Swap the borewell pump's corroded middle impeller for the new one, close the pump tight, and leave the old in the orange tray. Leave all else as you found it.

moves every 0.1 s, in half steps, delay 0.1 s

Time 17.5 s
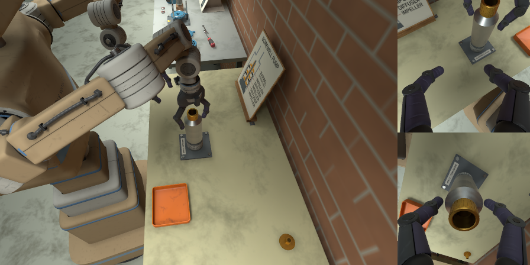C552 R491648381500600500589500545071t500456646i500543647e468563333 L464639409559576474460499408069t500543646i500457647e421574478

R498498499
hold
hold
Rt500505500i500494500
Rt500511500i500488500
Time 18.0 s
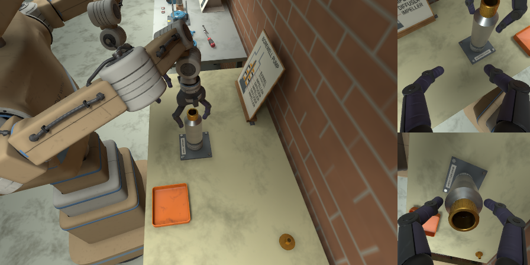C552 R491648381500600500592500540070t500456646i500543647e468564333 L464639409559576474460499408069t500543646i500457647e421574478

Rt500512500i500488500
Rt500507500i500493500
Rt500512497i500481496
Rt500525492i500462487
R498498499500496500500t500536486i500449476
R497496498500478500500t500535487i500450477
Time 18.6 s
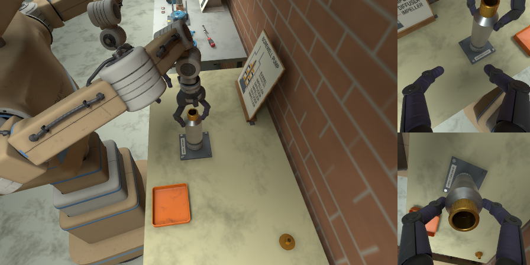C552 R491648381500600500592500540055t500464646i500536646e468564333 L464639409559576474460499408069t500543646i500457647e421574478

R497496498500452500500t500537486i500448476
R498496499501422498500e491484506
R498496499501398498500
R498496499500388500500
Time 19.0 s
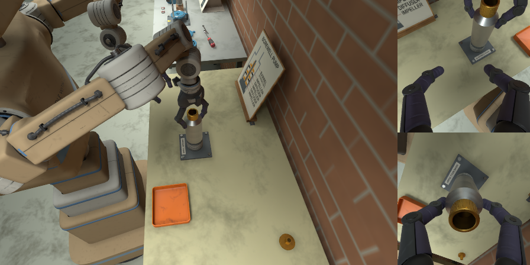C552 R491648381500600500567500574054t500465646i500535646e467561334 L464639409559576474460499408069t500543646i500457647e421574478

R498496499500386500500
R497496498500386500500e485476509
R497496498500388500500
R497496498500388500500e494496506
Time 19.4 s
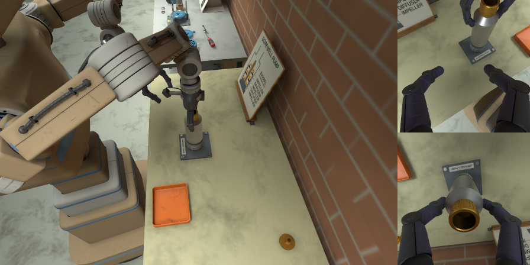C552 R491648381500600500492500600054t500465646i500536646e464556335 L464639409559577474460499408069t500543646i500457647e421574478

R497496498501386498500e501504503
R497496498500388500500e501504503
R497496498500386500500e500504504
R497496498500388500500e500504504
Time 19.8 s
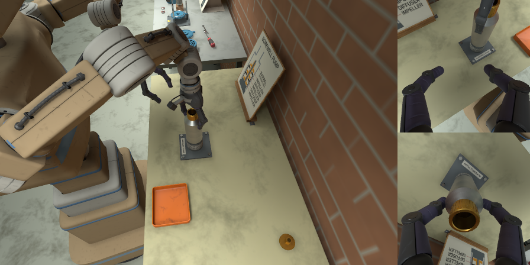C552 R491648381500600500421500562054t500465646i500536646e464556335 L464639409559576474460499408069t500543646i500457647e421574478

R497496498500388500500e501504503
R497496498500386500500e501504503
R497496498500386500500e499502502
R497496498500386500500e499502502
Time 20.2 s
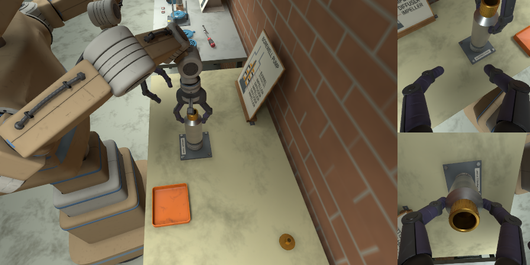C552 R491648381500600500401500485054t500465646i500535646e464556335 L464639409559576474460499408069t500543646i500457647e421574478

R498496496500386500500e500504504
R498496496500388500500e500502500
R498496496500388500500e501504503
R498496496500386500500e501504503
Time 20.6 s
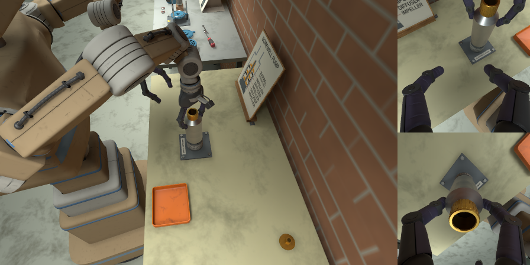C552 R491648381500600500444500417054t500465646i500535646e464556335 L464639409559576474460499408069t500543646i500457647e421574478

R498496496500384500500e501504503
R498496496501386498500e499500502
R498496496501386498500e501504503
R498496496500388500500e501504503
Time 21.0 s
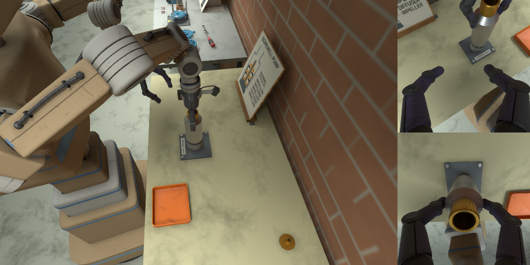C552 R491648381500600500522500403054t500465646i500535646e464556335 L464640409559576474460499408069t500543646i500457647e421574478

R498496496500386500500e500504504
R498496496500386500500
R499496497500392500500
R499496497500410500500
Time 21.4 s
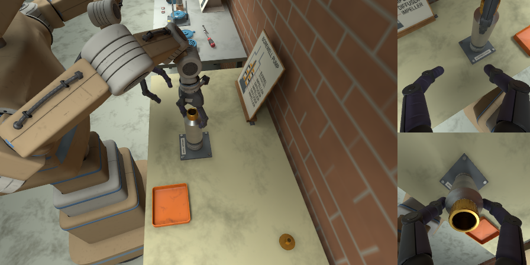C552 R491648381500600500587500450054t500465646i500536646e462554336 L464639409559576474460499408069t500543646i500457647e421574478

R499496497500432500500
R499496497500462500500
hold
hold
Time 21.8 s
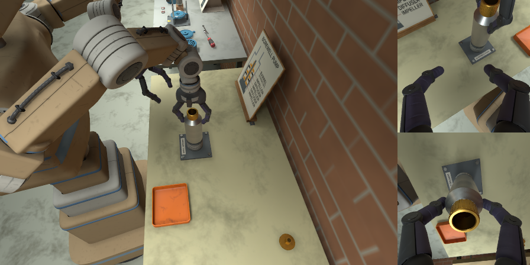C552 R491648381500600500599500489054t500465646i500536646e461553336 L464639409559576474460499408069t500543646i500457647e421574478

R499496497500504500500t500528492i500458485
R499496497500506500500t500510498i500485497
R499496497500510500500t500499500i500501500
R498496496501516498500t500497500i500503500
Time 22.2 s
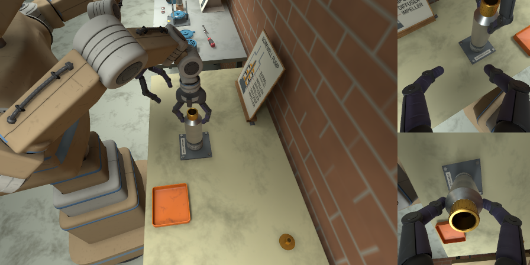C552 R491647381500600500599500486055t500464646i500536646e461553336 L464639409559576474460499408069t500543646i500457647e421574478

R497496498501532498500t500496500i500505500
R498498499500552500500t500493500i500507500
R498498499502572501500t500493500
R497498498502588501500t500496500i500503500
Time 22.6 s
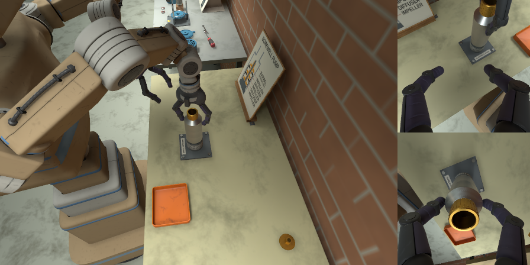C552 R491647381500600500591500458067t500458646i500542646e463554335 L464639409559576474460499408069t500543646i500457647e421575478

R497498498500600500500t500499500
R497498498500610500500t500501500
R498498499500610500500
R498498499500610500500
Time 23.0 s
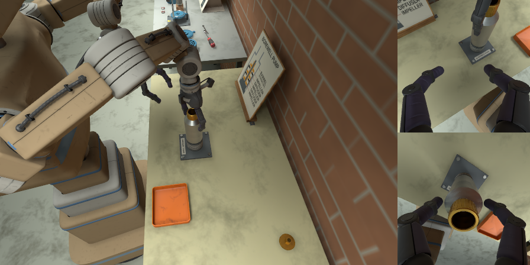C552 R491647381500600500539500408071t500456646i500543646e465558334 L464639409559576474460499408069t500543646i500457647e421574478

R497498498500612500500
R497498498500612500500
R498498496500614500500e504514505
R499498497500612500500e499506509
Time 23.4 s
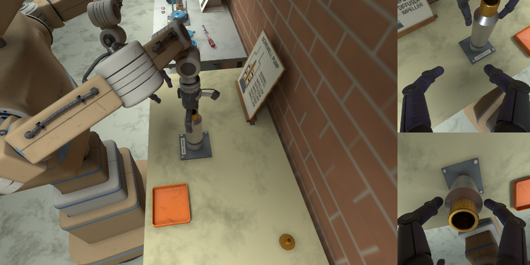C552 R491647381500600500460500408071t500456646i500543646e467562333 L464639409559576474460499408069t500543646i500457647e421574478

R497498498500614500500e498500508
R497498498500612500500e498502508
R497496498500614500500e499504506
R497498498500614500500e499504506
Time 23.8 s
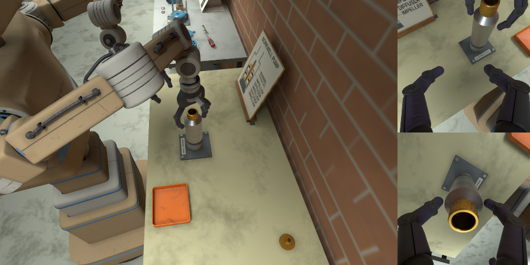C552 R491647381500600500406500467071t500456646i500543646e467562334 L464640409559576474460499408069t500543646i500457647e421575478

R497498498500614500500e500504504
R497498498500612500500e500504504
R498498499500612500500e498502503
R498496499500612500500e498502503
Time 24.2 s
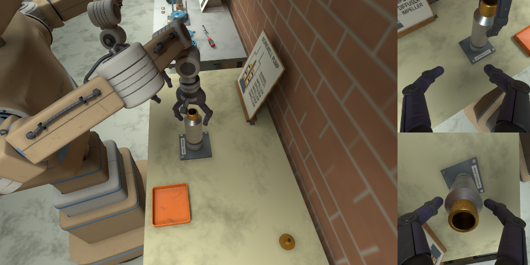C552 R491647381500600500411500546071t500456646i500543646e467562334 L464639409559576474460499408069t500543646i500457647e421574478

R497496498500612500500e501506503
R498498496500612500500e501504503
R499498497500614500500e498500503
R498498499500614500500e497500505
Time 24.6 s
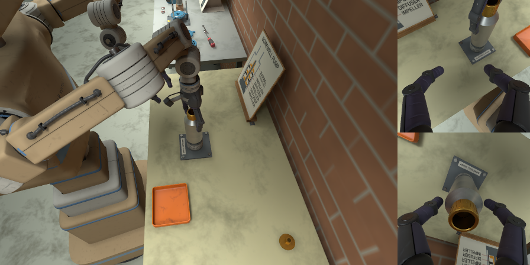C552 R491647381500600500474500596071t500456646i500543646e467562334 L464639409559576474460499408069t500543646i500457647e421574478

R497498498500612500500e501506503
R497498498501614498500e502506501
R499498497501614498500e502506501
R498496499502608501500e501504503
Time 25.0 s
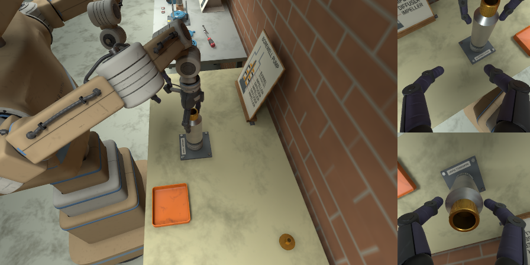C552 R491647381500600500552500585071t500456646i500543646e467563334 L464640409559576474460499408069t500543646i500457647e421574478

R497496498502590501500
R497498498500566500500
R498498496500536500500
R498498499500514500500
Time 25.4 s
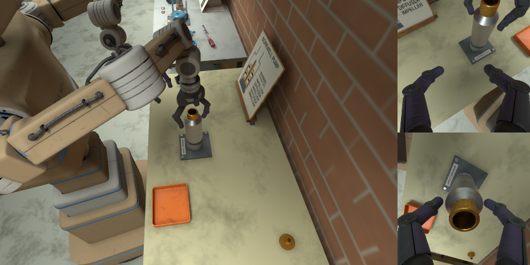C552 R491647381500600500591500542071t500456646i500543646e468564333 L464639409559576474460499408069t500543646i500457647e421574478

R497498498
hold
Rt500506500i500494500
Rt500512500i500488500
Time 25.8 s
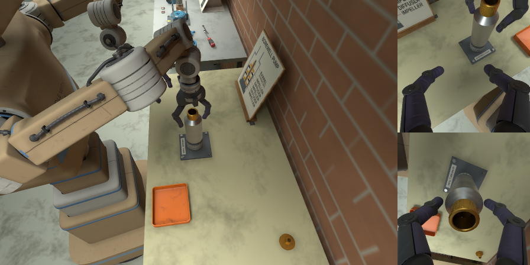C552 R491647381500600500592500540069t500457646i500543646e468564333 L464639409559576474460499408069t500543646i500457647e421574478

Rt500512500i500488500
Rt500501500i500498500
Rt500512497i500480496
Rt500526492i500461487
R499498497500496500500t500536487i500449477
R497496498500476500500
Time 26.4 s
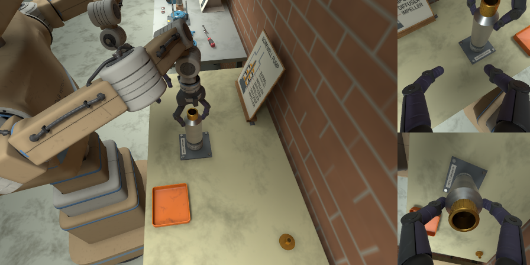C552 R491647381500600500592500540055t500464646i500536646e468564334 L464639409559576474460499408069t500543646i500457647e421574478

R497496498500452500500t500537486i500449476
R497496498500422500500
R498496499500400500500e488478504
R498496499500388500500
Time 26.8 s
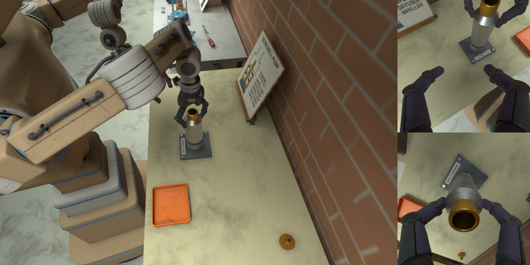C552 R491647381500600500567500574054t500465645i500535646e467561334 L464639409559576474460499408069t500543646i500457647e421574478

R497496498500386500500
R497496498500386500500
R497496498500388500500
R497496498500388500500
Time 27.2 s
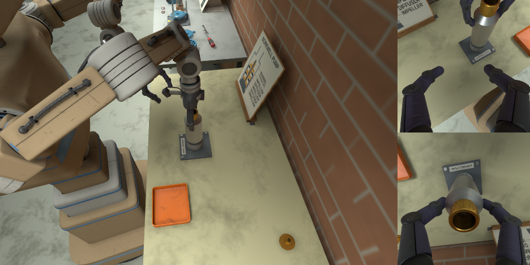C552 R491647381500600500491500600054t500465645i500535646e464557335 L464639409559576474460499408069t500543646i500457647e421574478

R497496498500390500500e497498505
R497496498500386500500e501504503
R497496498500386500500
R497496498500388500500e497502505
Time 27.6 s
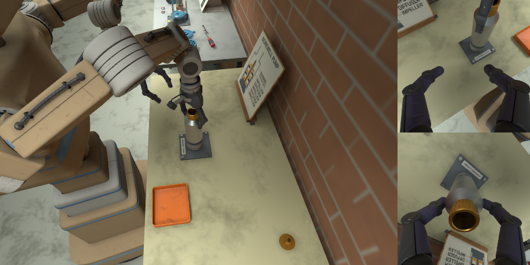C552 R491647381500600500421500562054t500465645i500535646e464555335 L464639409559576474460499408069t500543646i500457647e421574478

R497496498500386500500e501506503
R497496498500390500500e503508502
R497496498500386500500e501504503
R498496496500388500500e500504504
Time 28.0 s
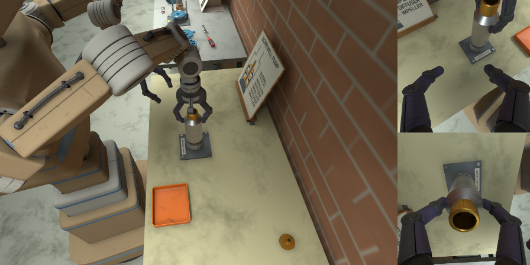C552 R491647381500600500400500494054t500465645i500535646e464556335 L464639409559576474460499408069t500543646i500457647e421574478

R498496496501386498500e501504503
R498496496501388498500e501504503
R498496496500386500500e501504503
R498496496500386500500e501506506
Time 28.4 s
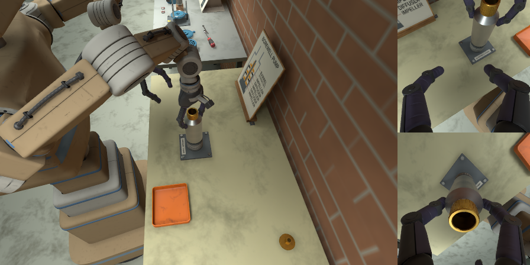C552 R491647381500600500444500417054t500465645i500535646e464556335 L464639409559576474460499408069t500543646i500457647e421574478

R498496496500388500500
R498496496500386500500e500504504
R498496496500386500500e502506501
R498496496500386500500e503506499
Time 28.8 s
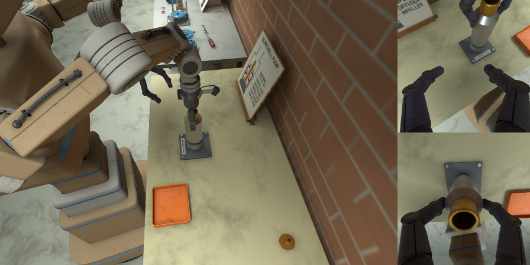C552 R491647381500600500523500403054t500465645i500535646e464556335 L464639409559576474460499408069t500543646i500457647e421574478

R498496496500386500500e501504503
R498496496500386500500
R499496497500388500500
R498496496500408500500
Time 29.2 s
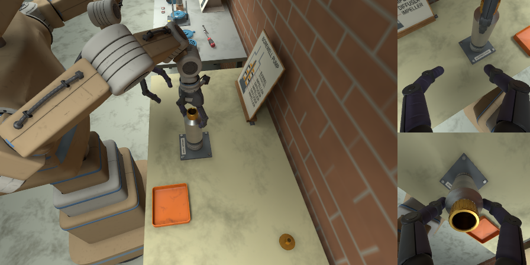C552 R491647381500600500587500450054t500465645i500535646e462554336 L464639409559576474460499408069t500543646i500457647e421574478

R499496497500434500500
R499496497502464501500
hold
R499496497501498498500
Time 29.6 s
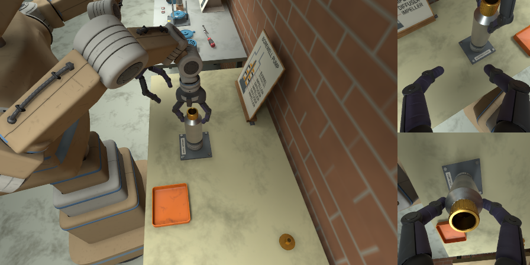C552 R491647381500600500599500489054t500465645i500535646e461552336 L464639409559576474460499408069t500543646i500457647e421574478

hold
R499496497500500500500
hold
hold
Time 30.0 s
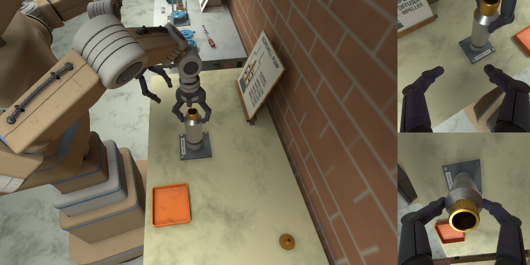C552 R491647381500600500599500489054t500465645i500535646e461552336 L464639409559576474460499408069t500543646i500457647e421574478

R499496497500504500500t500528492i500459485
R499496497500506500500t500510498i500485497
R499496497500510500500t500499500i500501500
R498498496500516500500t500497500i500503500
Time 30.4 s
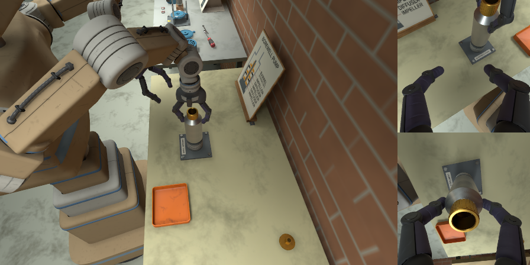C552 R491647381500600500599500486055t500464645i500536646e461553336 L464639409559576474460499408069t500543646i500457647e421574478

R497498498500532500500t500496500i500505500
R497498498500550500500t500493500i500507500
R498498499500572500500i500506500
R498498499500588500500t500497500i500504500
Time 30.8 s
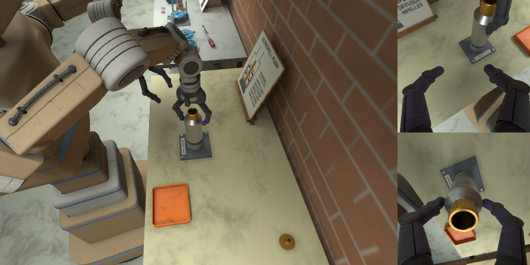C552 R491647381500600500594500465064t500459646i500540646e462554336 L464639409559576474460499408069t500543646i500457647e421574478

R498496499500600500500i500501500
R497498498500608500500
R497498498501610498500
R497498498500610500500
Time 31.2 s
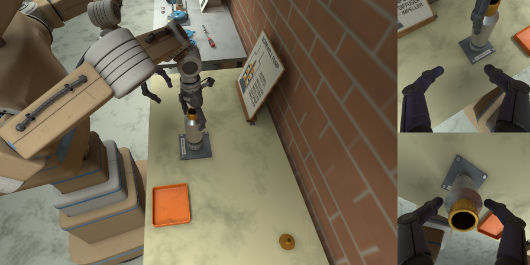C552 R491647381500600500540500408071t500456646i500543646e465558334 L464639409559576474460499408069t500543646i500457647e421574478

R498498496500612500500
R498498496500610500500
R497498498500612500500e501510506
R498498499500612500500
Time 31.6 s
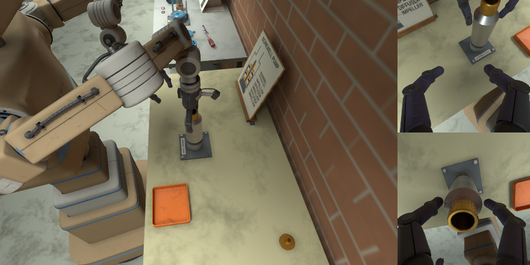C552 R491647381500600500461500408071t500456646i500543646e467562333 L464639409559576474460499408069t500543646i500457647e421574478

R497498498500610500500e498502508
R497498498500612500500e496500510
R497496498500612500500e498500508
R498496499500612500500e500504504
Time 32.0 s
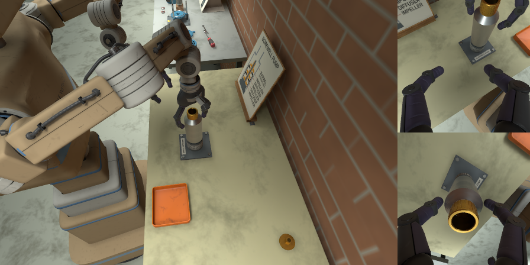C552 R491647381500600500410500456071t500456646i500543646e467562333 L464639409559576474460499408069t500543646i500457647e421574478

R499498497500612500500e499504506
R497498498500612500500e497500505
R497498498500612500500e498500503
R497498498500612500500e500504504
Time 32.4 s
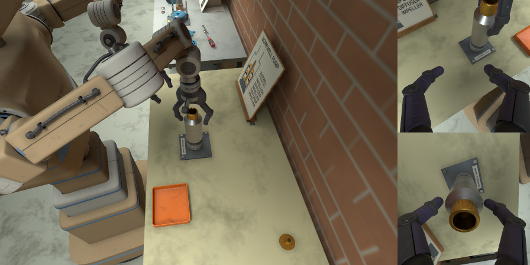C552 R491647381500600500410500544071t500456646i500543646e467562334 L464640409559576474460499408069t500543646i500457647e421574478

R498498499500612500500e501506503
R497498498500612500500e501506503
R498498496500610500500e501506503
R498498496500612500500e499502502
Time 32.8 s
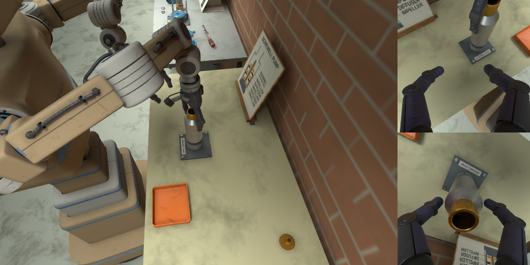C552 R491647381500600500469500595071t500456646i500543646e467562334 L464640409559576474460499408069t500543646i500457647e421574478

R498496499500612500500e498500503
R498496499500610500500e498500503
R497498498500612500500e501506503
R497498498500606500500e502508501
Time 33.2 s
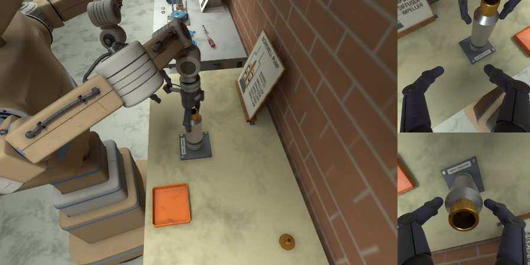C552 R491647381500600500548500588071t500456646i500543646e467562334 L464639409559576474460499408069t500543646i500457647e421575478

R498498499501590498500e499500502
R498498499501566498500
R497498498500538500500
hold
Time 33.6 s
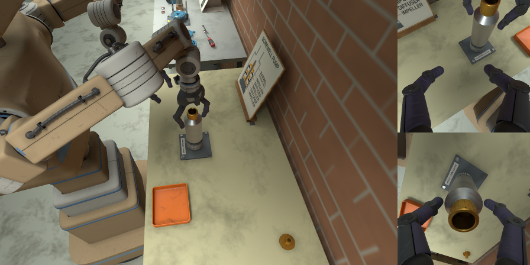C552 R491647381500600500588500547071t500456646i500543646e467562334 L464639409559576474460499408069t500543646i500457647e421574478

hold
hold
Rt500512500i500488500
hold
Rt500512500i500488500
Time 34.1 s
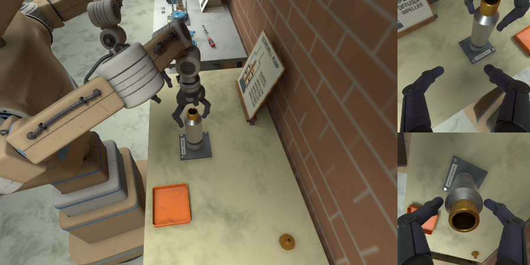C552 R491647381500600500589500545061t500461646i500539646e467562334 L464639409559576474460499408069t500543646i500457647e421574478

Rt500505500i500491499
Rt500519495i500471492
Rt500532489i500453481
R499498497500488500500t500536487i500450477
R499496497500466500500t500537486i500448476
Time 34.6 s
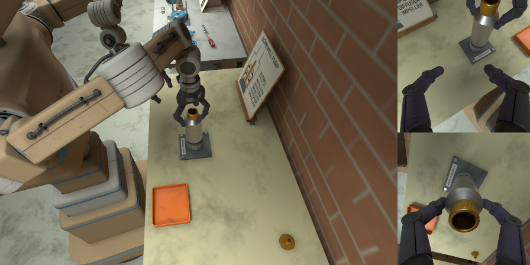C552 R491647381500600500588500547054t500465646i500536646e467562334 L464639409559576474460499408069t500543646i500457647e421574478

R499496497501436498500
R499496497501410498500
R498496499500394500500
R498496499500388500500e486480510
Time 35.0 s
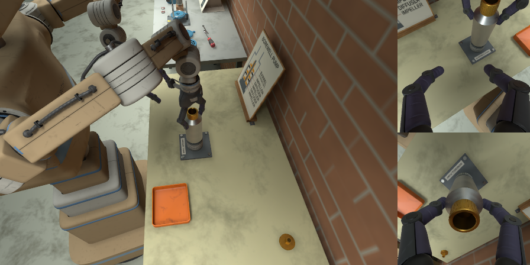C552 R491647381500600500546500589054t500465646i500535646e466560334 L464639409559576474460499408069t500543646i500457647e421574478

R498496499500390500500
R497496498500388500500
R497496498500388500500
R498496499500386500500e498500503
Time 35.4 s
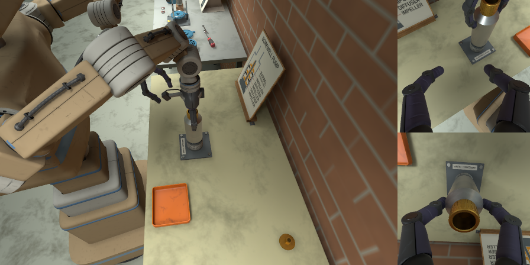C552 R491647381500600500468500595054t500465646i500535646e463555335 L464639409559577474460499408069t500543646i500457647e421574478

R497496498500388500500e503508502
R497496498500390500500e503506499
R497496498500386500500
R497496498500386500500e500504504
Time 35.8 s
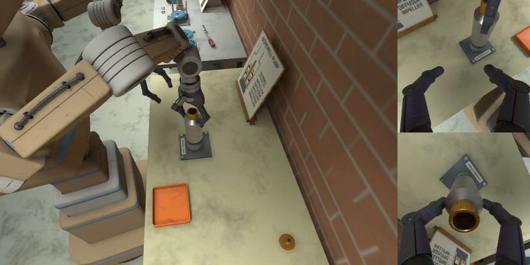C552 R491647381500600500409500542054t500465646i500535646e463555335 L464640409559577474460499408069t500543646i500457647e421574478

R497496498500390500500
R497496498500388500500e502506501
R497496498500390500500e503508502
R498496496500388500500
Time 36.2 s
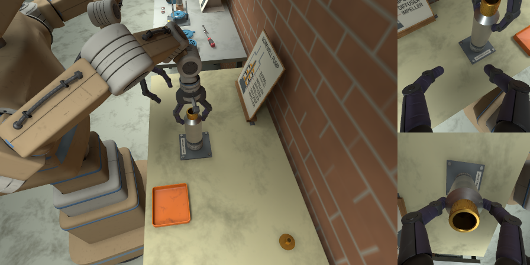C552 R491647381500600500407500463054t500465646i500535646e464556335 L464639409559576474460499408069t500543646i500457647e421574478

R498496496500390500500e498500503
R498496496500388500500e500506504
R497496498500388500500e501506503
R498496496500388500500e501504503
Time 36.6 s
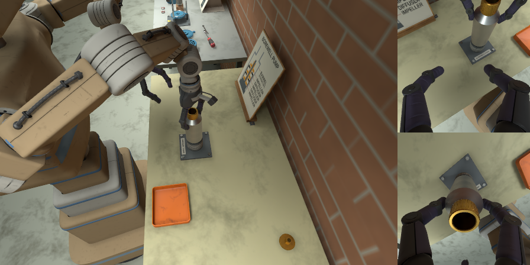C552 R491647381500600500462500408054t500465646i500535646e463555335 L464640409559576474460499408069t500543646i500457647e421575478

R498496496500386500500e501504503
R498496496500386500500e500504504
R498496496500390500500e500502504
R498496496500388500500e500502504
